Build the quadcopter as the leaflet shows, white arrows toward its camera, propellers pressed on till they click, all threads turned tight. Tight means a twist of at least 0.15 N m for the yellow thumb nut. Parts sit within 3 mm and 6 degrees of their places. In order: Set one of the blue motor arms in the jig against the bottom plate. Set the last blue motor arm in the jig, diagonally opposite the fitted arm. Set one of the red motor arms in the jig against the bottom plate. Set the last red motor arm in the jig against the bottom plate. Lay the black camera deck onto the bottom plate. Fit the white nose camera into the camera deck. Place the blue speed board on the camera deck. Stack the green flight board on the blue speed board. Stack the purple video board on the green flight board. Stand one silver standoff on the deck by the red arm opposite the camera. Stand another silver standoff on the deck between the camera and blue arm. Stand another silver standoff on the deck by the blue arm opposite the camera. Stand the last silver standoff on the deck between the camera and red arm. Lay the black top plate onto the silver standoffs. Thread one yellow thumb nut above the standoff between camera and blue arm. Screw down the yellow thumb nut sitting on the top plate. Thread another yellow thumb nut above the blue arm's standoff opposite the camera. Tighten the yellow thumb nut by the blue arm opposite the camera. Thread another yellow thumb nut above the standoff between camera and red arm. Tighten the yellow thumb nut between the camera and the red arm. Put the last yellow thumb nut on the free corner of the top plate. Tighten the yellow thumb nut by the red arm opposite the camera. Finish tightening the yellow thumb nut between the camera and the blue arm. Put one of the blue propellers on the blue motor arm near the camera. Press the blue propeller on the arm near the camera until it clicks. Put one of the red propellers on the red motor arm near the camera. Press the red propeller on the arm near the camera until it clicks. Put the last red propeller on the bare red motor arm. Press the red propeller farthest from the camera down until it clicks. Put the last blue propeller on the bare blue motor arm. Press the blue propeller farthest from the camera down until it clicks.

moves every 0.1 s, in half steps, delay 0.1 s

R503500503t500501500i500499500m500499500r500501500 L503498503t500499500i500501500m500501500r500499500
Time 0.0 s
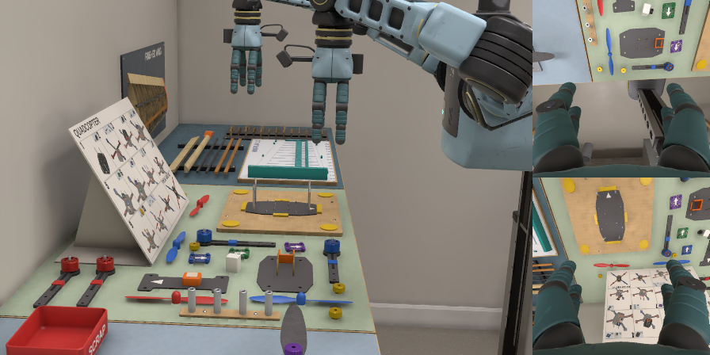C515 R487554638500600500489500401112t519434631i519566631m481566631r481434631e553512674 L525557529500600500511500599111t519566631i519434631m481434631r481566631e577524477

R510500510500498500500t500512500i500488500m500488500r500512500 L505506509t500488500i500512500m500512500r500488500
R522502523500494500500 L508520520e490506501
R543506545500486500500t500511500i500489500m500489500r500511500 L513546543500498500500t500489500i500511500m500511500r500489500e479514504
R564510568500480500500t500510499i500490499m500490499r500510499 L519574567t500489500i500511500m500511500r500489500
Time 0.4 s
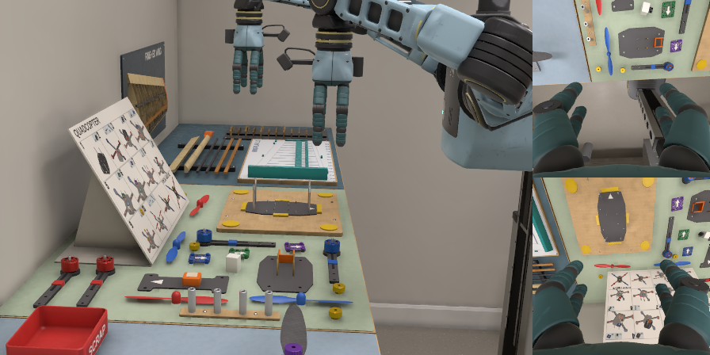C515 R489554641500600500492500400093t519446631i519555632m481555632r481445632e555512679 L525561532500600500511500599093t519554631i519445631m481445631r481555631e576525478

R585514593500472500500t500511500i500490500m500490500r500510500 L527600590500496500500t500489500i500511500m500511500r500489500
R601516611500468500500t500511500i500489500m500489500r500511500 L531616606t500489500i500511500m500511500r500489500
R611518621499464499500t500512500i500489500m500489500r500511500 L535626613500496500500t500489500i500511500m500511500r500489500
R617520624499462499500t500512500i500489500m500489500r500511500 L535630616501496501500t500489500i500511500m500511500r500489500
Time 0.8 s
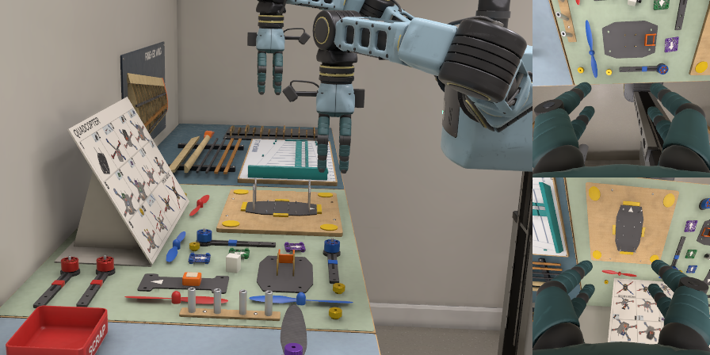C515 R504557657499600500509500400069t519459631i519543631m481543631r481457631e568513699 L529579547500600499509501600069t519542631i519456631m481456631r481544631e568523482

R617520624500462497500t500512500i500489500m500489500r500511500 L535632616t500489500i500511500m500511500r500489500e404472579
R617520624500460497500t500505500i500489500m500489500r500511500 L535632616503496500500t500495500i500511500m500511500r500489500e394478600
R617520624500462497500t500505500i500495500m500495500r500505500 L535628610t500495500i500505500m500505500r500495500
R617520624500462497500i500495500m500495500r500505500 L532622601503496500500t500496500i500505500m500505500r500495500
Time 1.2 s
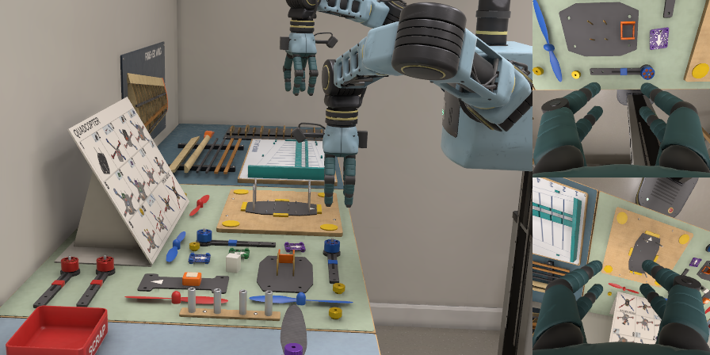C515 R523560678499600499531500405048t519469631i519532631m481532632r481468632e588522717 L534601566501600498507502600048t519532631i519468632m481468632r481532632e551519497

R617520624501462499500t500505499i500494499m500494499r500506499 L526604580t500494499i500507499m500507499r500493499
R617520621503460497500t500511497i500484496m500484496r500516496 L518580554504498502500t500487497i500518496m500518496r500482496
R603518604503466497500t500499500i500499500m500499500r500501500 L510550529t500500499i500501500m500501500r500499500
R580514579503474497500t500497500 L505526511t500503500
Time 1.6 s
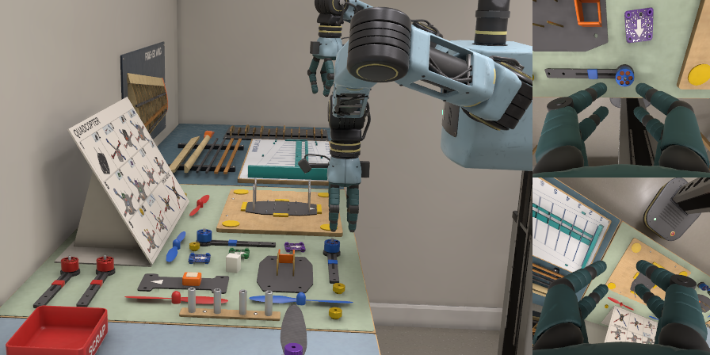C515 R541564698499600499550500414030t519477630i519523630m481523630r481477630e608537725 L538615578501600499506501600027t519523630i519479630m481479630r481521630e540523511

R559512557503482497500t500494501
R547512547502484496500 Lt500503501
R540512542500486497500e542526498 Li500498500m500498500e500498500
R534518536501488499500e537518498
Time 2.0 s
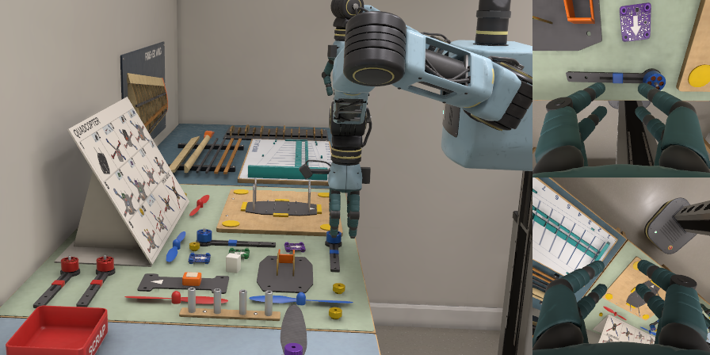C515 R550566707500600499559500419042t519471631i519529631m481529631r481471631e617544725 L538617578500600500505500600041t519529631i519471631m481471631r481529631e539524512

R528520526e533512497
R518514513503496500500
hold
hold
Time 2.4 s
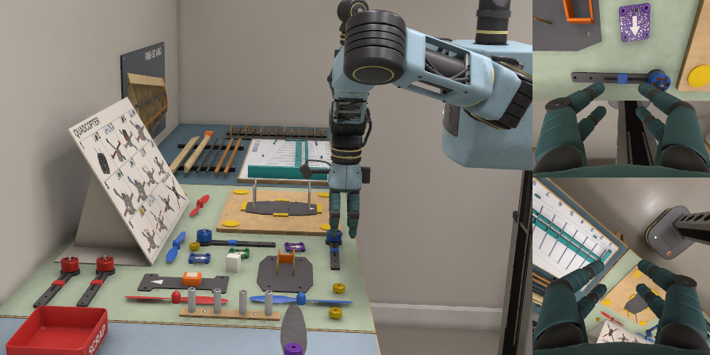C515 R553569711500600500562500421042t519471631i519529631m481529631r481471631e621546725 L538617578500600500505500600042t519529631i519471631m481471631r481529631e539523512

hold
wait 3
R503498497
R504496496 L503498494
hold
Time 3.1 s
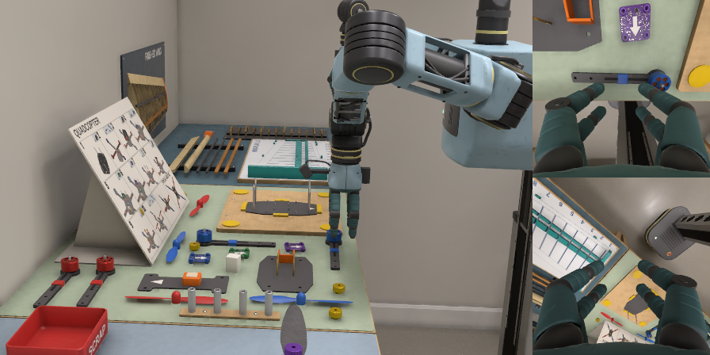C515 R553569711500600500562500421042t519471631i519529631m481529631r481471631e622546725 L538617578500600500505500600042t519529631i519471631m481471631r481529631e539523512

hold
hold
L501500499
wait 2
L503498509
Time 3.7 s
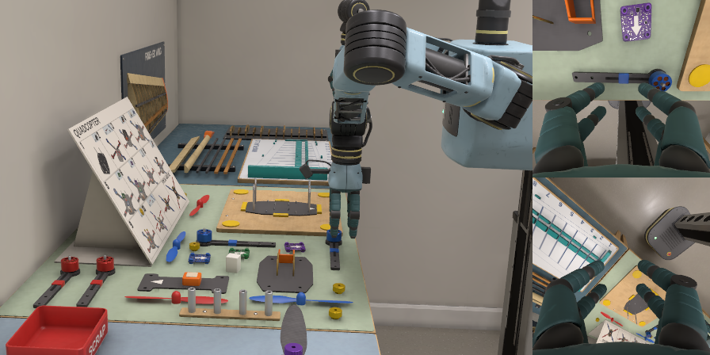C515 R554569711500600500562500421042t519471631i519529631m481529631r481471631e622546725 L538617578500600500505500600042t519529631i519471631m481471631r481529631e539523511

L506496524
L510494551500502500500
L513492578
L513498581
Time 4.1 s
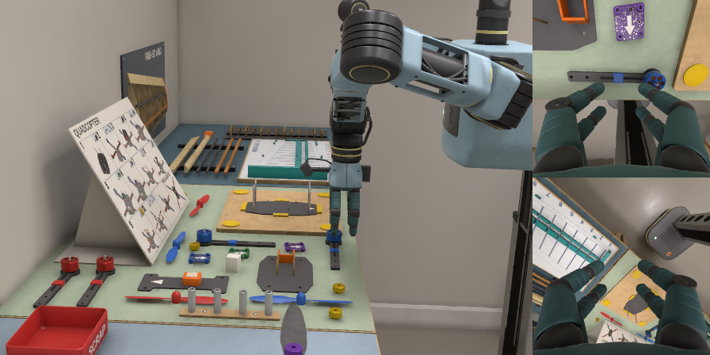C515 R554568710500600500562500421042t519471631i519529631m481529631r481471631e622546725 L539616583500600500506500600042t519529631i519471631m481471631r481529631e536523519

L511506564
L507510537
L505508514
hold
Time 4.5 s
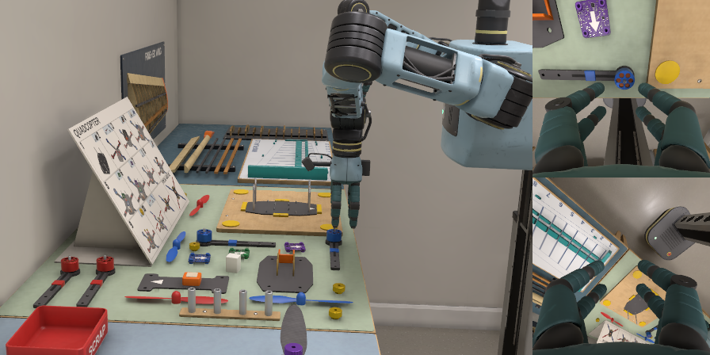C515 R554569711500600500562500421042t519471631i519529631m481529631r481471631e622546725 L540617593500600499506501600042t519529631i519471631m481471631r481529631e534525527

hold
hold
hold
L501510499500502500500
